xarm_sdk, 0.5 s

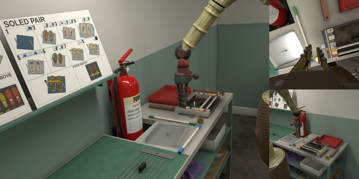R 561 -58 101, 2 0 -100, -54 -84 -1, 18. Base. Camera 462 1263 645, 25 -91 -32, -97 -23 -9
arm.set_servo_cartesian([560.8, -58.1, 101.1, -179.6, -0.8, -32.6])
arm.set_gripper_position(116)
base.move(0.0, 0.0, 0.0)

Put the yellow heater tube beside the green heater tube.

arm.set_servo_cartesian([497.2, -151.5, 116.9, -179.6, -0.1, -83.3])
base.move(0.2, 0.2, 0.0)
